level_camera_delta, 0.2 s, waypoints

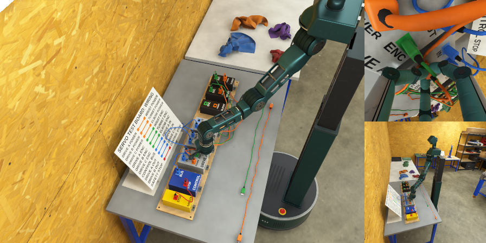R 26 1464 1007, -14 81 57, -17 -59 79, 7, tips 0 -3 144, 14 8 151, -13 8 151. Base. Camera 1556, -4 78 62, 100 5 0

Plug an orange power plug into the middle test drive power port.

R499510503500500499529t500519485i459476461m541476460 B500500500
